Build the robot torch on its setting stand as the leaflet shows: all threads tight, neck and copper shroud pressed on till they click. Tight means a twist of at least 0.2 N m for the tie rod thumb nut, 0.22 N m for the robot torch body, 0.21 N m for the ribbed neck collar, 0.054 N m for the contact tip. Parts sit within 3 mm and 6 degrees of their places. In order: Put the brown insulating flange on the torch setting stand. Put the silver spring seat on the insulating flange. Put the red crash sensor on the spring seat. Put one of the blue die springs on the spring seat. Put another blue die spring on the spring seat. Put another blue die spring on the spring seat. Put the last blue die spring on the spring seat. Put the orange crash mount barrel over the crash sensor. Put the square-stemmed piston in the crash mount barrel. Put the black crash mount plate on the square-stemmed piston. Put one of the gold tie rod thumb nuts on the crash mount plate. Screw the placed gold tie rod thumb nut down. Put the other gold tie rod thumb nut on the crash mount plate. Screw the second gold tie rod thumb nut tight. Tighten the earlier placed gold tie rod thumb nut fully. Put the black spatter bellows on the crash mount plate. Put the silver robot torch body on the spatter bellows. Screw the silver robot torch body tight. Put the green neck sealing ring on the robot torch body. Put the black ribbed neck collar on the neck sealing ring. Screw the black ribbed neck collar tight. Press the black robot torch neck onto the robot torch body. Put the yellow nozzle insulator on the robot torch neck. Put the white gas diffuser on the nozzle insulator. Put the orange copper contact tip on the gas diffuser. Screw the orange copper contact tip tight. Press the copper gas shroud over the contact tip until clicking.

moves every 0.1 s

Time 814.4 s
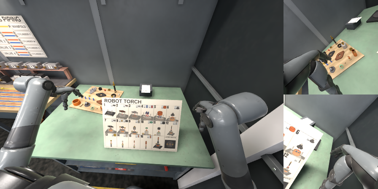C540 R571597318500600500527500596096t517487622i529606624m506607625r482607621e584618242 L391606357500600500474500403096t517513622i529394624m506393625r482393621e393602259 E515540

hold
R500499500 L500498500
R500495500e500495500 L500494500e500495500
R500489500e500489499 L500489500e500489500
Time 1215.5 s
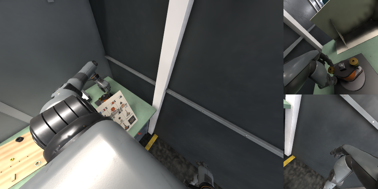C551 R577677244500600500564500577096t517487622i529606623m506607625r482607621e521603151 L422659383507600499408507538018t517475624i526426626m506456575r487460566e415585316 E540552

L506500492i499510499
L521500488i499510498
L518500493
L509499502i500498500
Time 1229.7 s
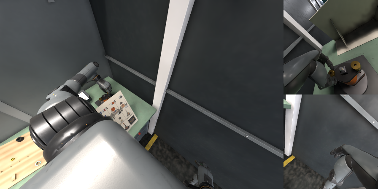C551 R577677244500600500564500577096t517487622i529606623m506607625r482607621e521603151 L426660381506600500407506537012t517476623i525438623m506456575r487460566e412585313 E540552

L504500498i500497501
L509501493i500497501
L509501494i500496501
L505500501i500496501
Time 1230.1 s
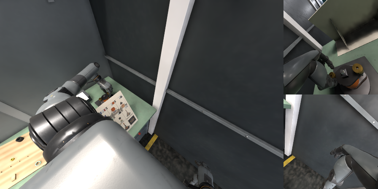C551 R577677244500600500564500577096t517487622i529606623m506607625r482607621e521603151 L428660380506600500407506537019t516481624i525435625m506456575r487460566e411585310 E540552

L504500506t501494500i500497500
R501500500 L506500507t500493500
L508500505t500492499
L510500503t500491499
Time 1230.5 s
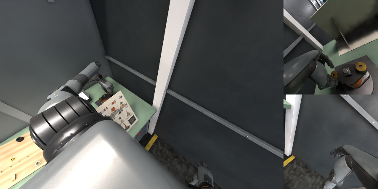C551 R577677244500600500564500577096t517487622i529606623m506607625r482607621e521603151 L430660382506600500407506537021t517481624i525432625m506456575r487460566e413586312 E540552

L500500506t500489498
L484500512t501488498
L481500510t501490498
L490500500t501500500
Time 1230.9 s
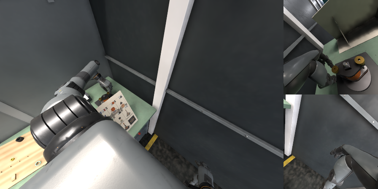C551 R577677244500600500564500577096t517487622i529606623m506607625r482607621e521603151 L426660386507600500407507537012t517471623i526429625m506456575r487460566e418585319 E540552

L494500494t500504501
R499499500 L492500491t500505501i500504499
L490500493i499506499
L490500496i499508499
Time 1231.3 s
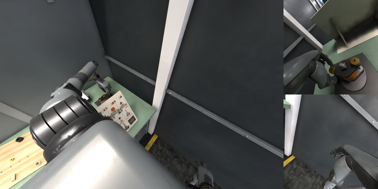C551 R577677244500600500564500577096t517487622i529606623m506607625r482607621e521603151 L423660384507600500407506537017t517474623i526426625m506456575r487460566e415585316 E540552

L500500494t500501500i499510499
L516501489i499511498
L520501490i499509498
R500500499 L513499498i500501500
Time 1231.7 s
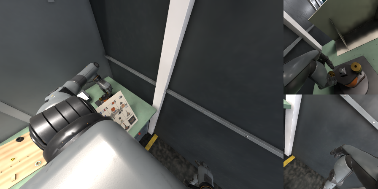C551 R577677244500600500564500577096t517487622i529606623m506607625r482607621e521603151 L428660380506600500407506537015t517478624i525436624m506456575r487460566e411586310 E540552

L507499506t500498500i500496501
L507500508
L509500506t499494499
L511500504t499493499
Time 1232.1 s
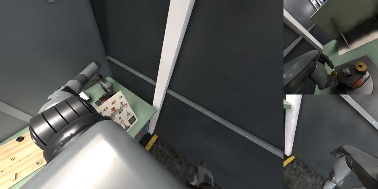C551 R577677244500600500564500577096t517487622i529606623m506607625r482607621e521603151 L430660382506600500407506537021t517481624i525432625m506456575r487460566e414586312 E540552

L501500506t499491499i500499500
L484499512t500489499
L480499509t501491499
L488500500t501499500
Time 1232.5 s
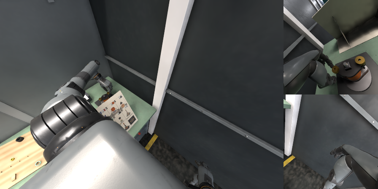C551 R577677244500600500564500577096t517487622i529606623m506607625r482607621e521603151 L426660386507600500407507537013t516472623i526430625m506456575r487460566e418585319 E540552

L493500494t501503500i500502500
L492500491t500504500
L491500493i500506499
L489500496
